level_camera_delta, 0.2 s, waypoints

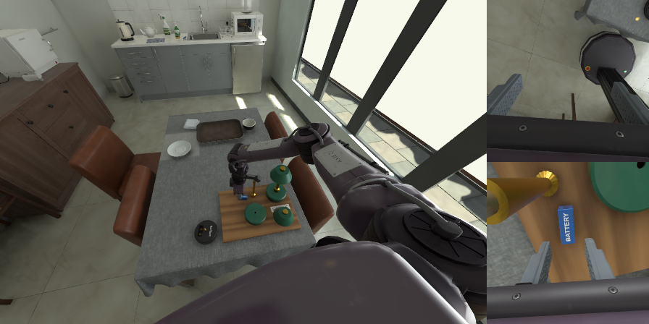R -18 739 434, 0 100 0, -4 0 -100, 40. L -476 230 -45, 0 100 0, 90 0 43, 110. Base. Head -26 49. Camera 808, 0 75 66, 100 0 0

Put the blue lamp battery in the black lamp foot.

R500510500500500500500 L500500499500500500500 B500500500 E504499
